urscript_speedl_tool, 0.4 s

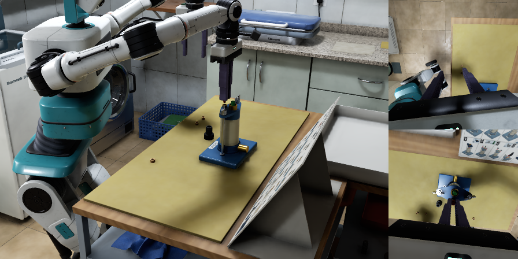R 98 506 1333, 0 100 0, -47 0 -88, 12. L 3 464 1658, 0 100 0, 96 0 -29, 60. Base. Camera 713, 0 42 91, 100 -1 0

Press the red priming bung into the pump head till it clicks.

speedl(in_tool([0.000, 0.000, 0.032, 0.00, 0.00, 0.00]), a=5) # right
rq_move(255) # right
speedl(in_tool([0.000, 0.000, 0.000, 0.00, 0.00, 0.00]), a=5) # left
rq_move(136) # left
set_base([0.000, 0.000, 0.000])
